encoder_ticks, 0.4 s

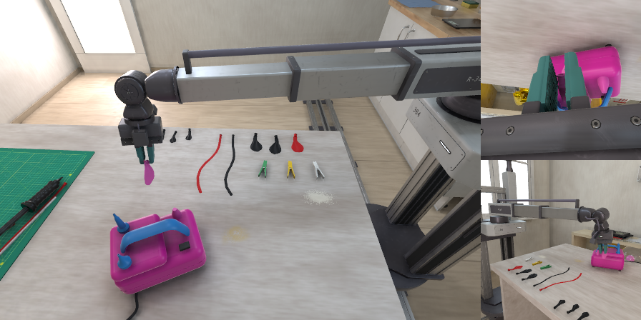R joints -8 234 234 12 -85 -99, 919 157 172, 5 22 -97, -96 -27 -11, 12. Torso joints 630. Base. Camera 628 609 617, 6 -71 -70, -100 -6 -2
1960,234,234,2189,1078,918,12,630,0,0,2048

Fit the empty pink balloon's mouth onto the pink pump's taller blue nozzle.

1978,228,228,2299,1171,1036,0,630,0,0,2048
